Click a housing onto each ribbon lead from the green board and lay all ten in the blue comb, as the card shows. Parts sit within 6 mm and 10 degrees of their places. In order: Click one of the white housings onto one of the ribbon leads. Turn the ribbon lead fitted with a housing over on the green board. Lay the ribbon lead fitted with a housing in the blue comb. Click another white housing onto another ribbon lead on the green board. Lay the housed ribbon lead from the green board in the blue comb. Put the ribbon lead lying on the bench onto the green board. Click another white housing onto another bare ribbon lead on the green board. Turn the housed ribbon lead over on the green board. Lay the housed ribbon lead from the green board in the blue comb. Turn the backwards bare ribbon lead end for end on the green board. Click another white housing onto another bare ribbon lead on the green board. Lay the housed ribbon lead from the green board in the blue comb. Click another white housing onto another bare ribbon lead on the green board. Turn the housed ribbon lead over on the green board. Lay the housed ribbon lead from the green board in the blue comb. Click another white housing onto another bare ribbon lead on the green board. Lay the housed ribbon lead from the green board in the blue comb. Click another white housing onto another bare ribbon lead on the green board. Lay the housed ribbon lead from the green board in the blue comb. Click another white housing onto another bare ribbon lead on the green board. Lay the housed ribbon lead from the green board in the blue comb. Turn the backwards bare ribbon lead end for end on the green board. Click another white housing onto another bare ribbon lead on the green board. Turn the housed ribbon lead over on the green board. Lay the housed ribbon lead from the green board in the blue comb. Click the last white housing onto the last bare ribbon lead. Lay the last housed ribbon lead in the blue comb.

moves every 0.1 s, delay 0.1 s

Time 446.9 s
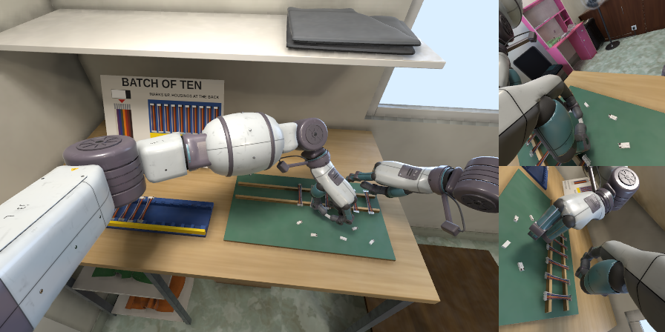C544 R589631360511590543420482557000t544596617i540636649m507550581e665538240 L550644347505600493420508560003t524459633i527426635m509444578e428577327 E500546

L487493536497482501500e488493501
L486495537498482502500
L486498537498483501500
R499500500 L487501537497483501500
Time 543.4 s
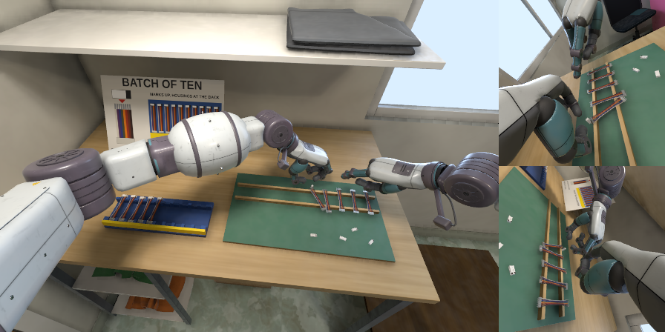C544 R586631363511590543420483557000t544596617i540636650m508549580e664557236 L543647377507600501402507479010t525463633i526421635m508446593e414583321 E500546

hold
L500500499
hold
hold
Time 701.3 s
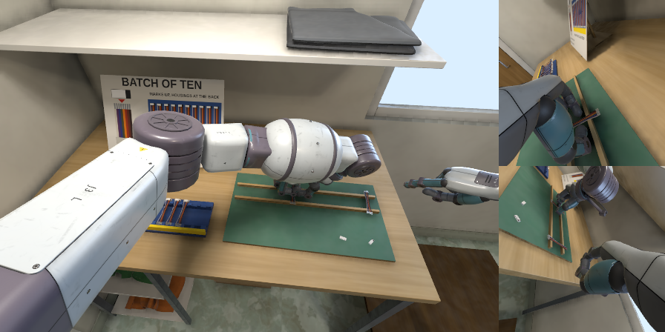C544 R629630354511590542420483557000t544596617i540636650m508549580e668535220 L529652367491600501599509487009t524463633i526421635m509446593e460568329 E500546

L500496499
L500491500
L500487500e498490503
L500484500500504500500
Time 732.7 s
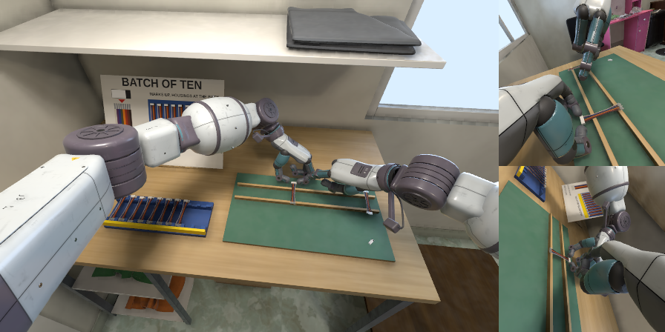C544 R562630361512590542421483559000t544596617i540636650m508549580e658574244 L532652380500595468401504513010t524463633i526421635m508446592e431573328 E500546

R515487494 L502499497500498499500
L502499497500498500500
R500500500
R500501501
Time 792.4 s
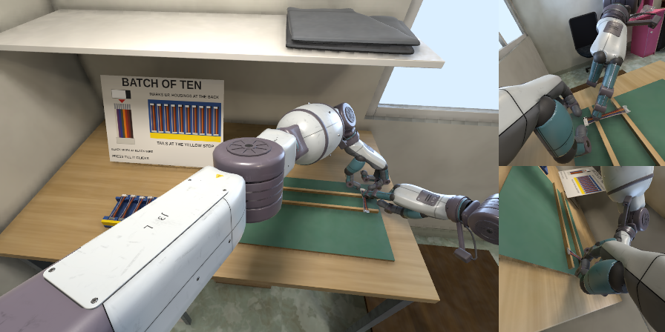C544 R605648357508589545424476561000t545596617i539638649m508550580e666550230 L588652374500595469401504513009t524463634i526421636m509446593e490572319 E500546

L500502496
hold
Ri507486504
hold
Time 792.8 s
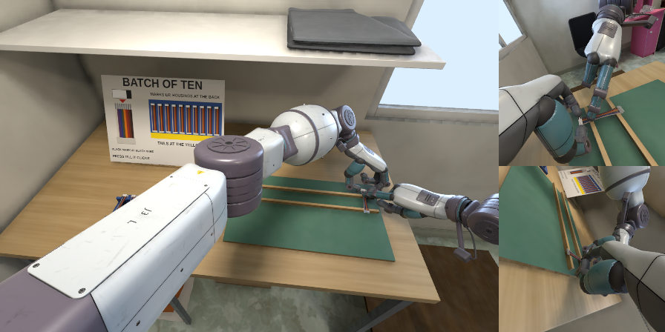C544 R605649357508589545425476561000t545596617i540637649m508550580e666550230 L587652372500595469401504513009t524463634i526421636m509446593e487573320 E500546

Li500501500
Ri506485505 L501502503499501500500t500496500i501505500
L501502503498502500500
Ri506485505 L502502502497502500500t500496500i501506500
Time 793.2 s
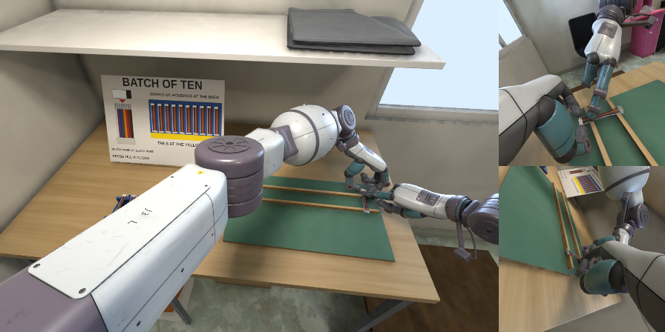C544 R606648357508589545425476561000t545596617i540637649m508550580e667550230 L588652372500595468401505513006t524461634i527424636m509446593e491573319 E500546

Lt500502500i500502500
Ri506484505 Lt500499498i500502498
L500502501t500496497i500503497m500500497
Lt501494497i501504497m500501496
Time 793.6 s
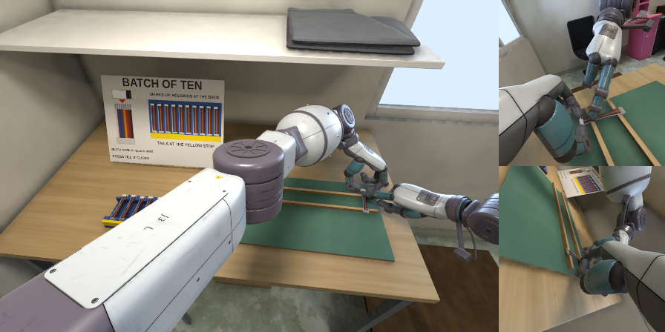C544 R606648357508589545425476561000t545596617i540637650m508550580e666550230 L588652372500594466401505515005t524461633i527426635m509446592e495572317 E500546

hold
L501502502t501495499i501504499m500500496
L501502503m500500496
Lm500500496
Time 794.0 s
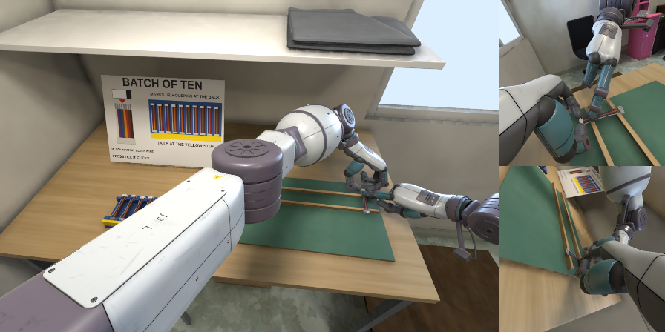C544 R606648357508589545425476561000t545596617i540637650m508550580e667550230 L588652373500594466401505515003t524460633i527427634m509446587e496572317 E500546

Lt500495498i500505498m500500496
Ri505484504
Lm500500496
Li501504499m500500497
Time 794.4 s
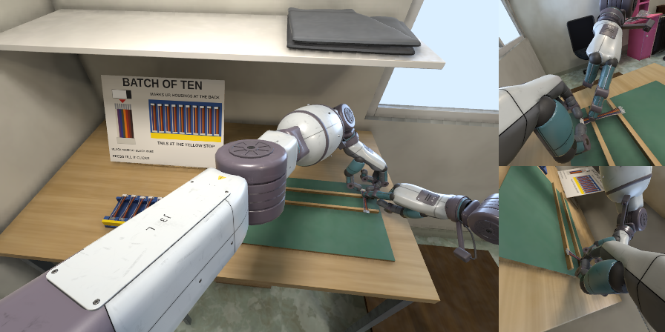C544 R606648357508589545425476561000t545596617i540636650m508550580e667550230 L588652373500594466401505515002t524459633i527427634m509446583e497572316 E500546

Lt500498499i500502499m500500499
Lt500501500i500500499m500500502
Li500499500
Lt500501500i500499500m500500502
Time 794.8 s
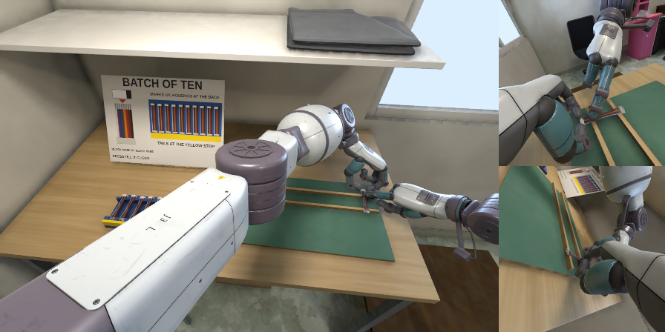C544 R606648357508589545425476561000t545596617i540636649m508550580e667550230 L588652373500594466401505515004t524461633i527427634m509447582e497572316 E500546

L501502502i500499500
Lt500502500i499498500
Lt500504500i499497500
hold
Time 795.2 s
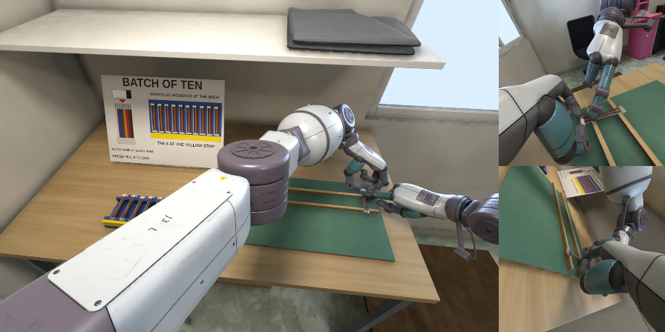C544 R605648357508589545425476561000t545596617i540636649m508550580e667550230 L588652373500594466401505515006t524462633i527425634m509446583e498572316 E500546

Lt501501500i500497500m500500503
Lt501499500m500500506
R501513500 Li500499501m500499507
R499510501 Li500499501m500499506
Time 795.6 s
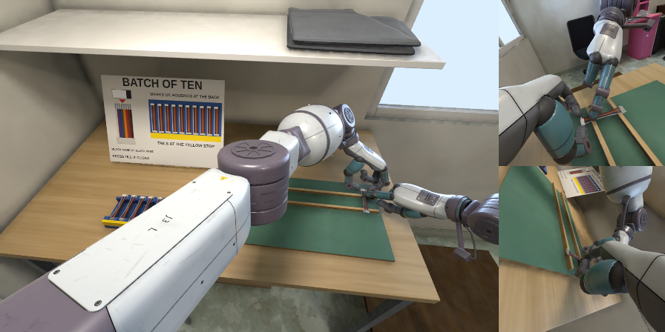C544 R606648357508589545425476561000t545596617i540636649m508550580e667550230 L588652373500594466401505515009t524464633i526421634m509447587e498572316 E500546

R497507502i505484504 L501501501
R497505503 L500500500m500500502
R498506502
R499507501 L499500501
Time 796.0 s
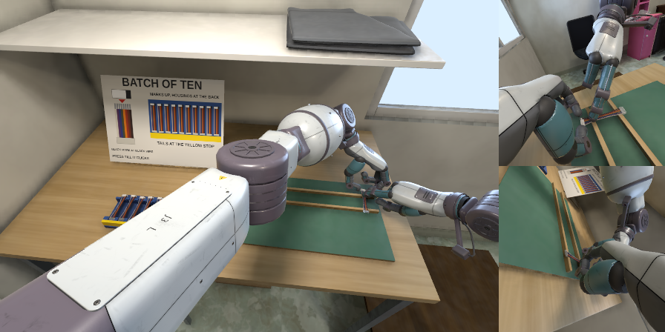C544 R604647358509589544424477561000t545596617i541630651m508550580e666551231 L588652372500594466401505515010t525463633i526421635m509446592e495572317 E500546

hold
Ri503492502
Ri503494502
Ri503495501 Lm500500501
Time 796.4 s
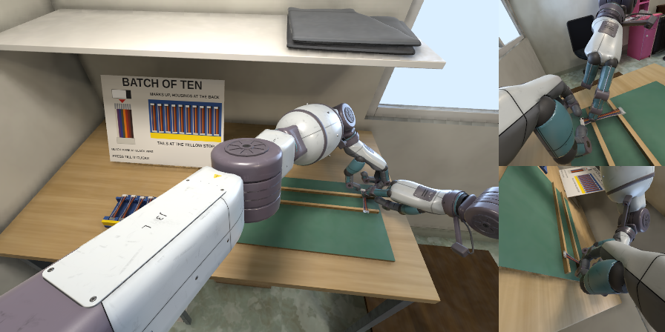C544 R604647358510589544424478561000t545596617i541629652m508550580e666551231 L588652372500594466401505515010t525463633i526421635m509446592e495572317 E500546

Ri503497501
R500507500i503498501
R500505500i503498501
R499503500i503500500
R499502500
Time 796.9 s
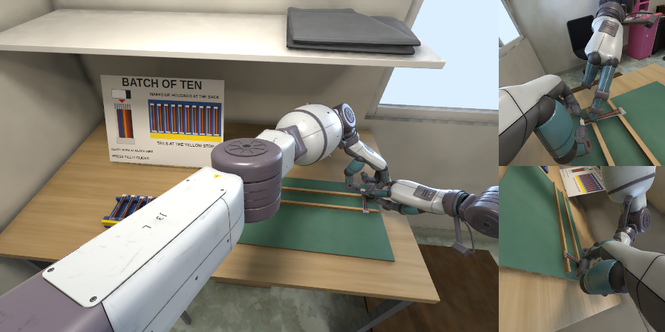C544 R604646358511590543424480561000t545596617i541630652m508550580e666551231 L588652372500594466401505515010t525463633i526421635m509446593e494572317 E500546

Ri503501500
Ri502503499
R500503500
Ri501503499
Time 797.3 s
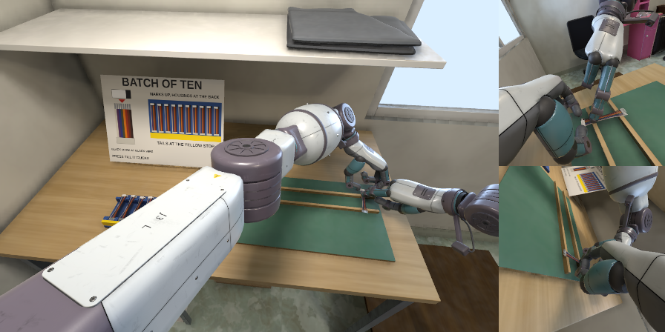C544 R604646357512590542423481562000t545596617i542632651m508550580e666551231 L588652372500594466401505515010t524464633i526421635m509446593e495572317 E500546

Ri501504499 Lt500499501
R499502500i500504499
R499499501i500504498
R499496501i500504498 Lt499499500
